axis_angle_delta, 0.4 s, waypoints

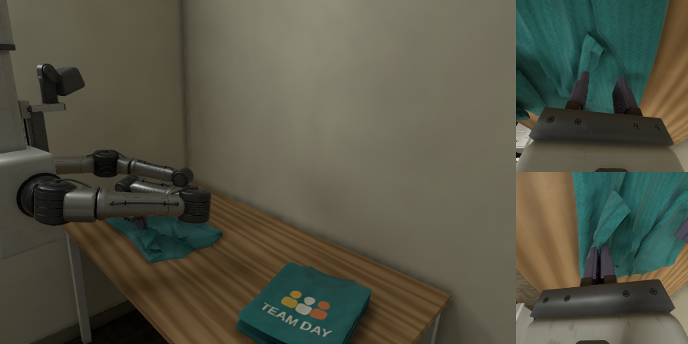R 380 -112 88, 25 1 -97, 97 3 25, 3. L 574 -128 62, -2 1 -100, 90 -44 -2, 40. Base. Camera -346 -1194 690, 77 57 -29, 60 -80 3

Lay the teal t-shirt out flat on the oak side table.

right position: 0.0 0.0 0.0; gripper: 0.5
left position: -2.7 -2.4 -0.1; rotation: 0.01 0.08 -1.00 4.2
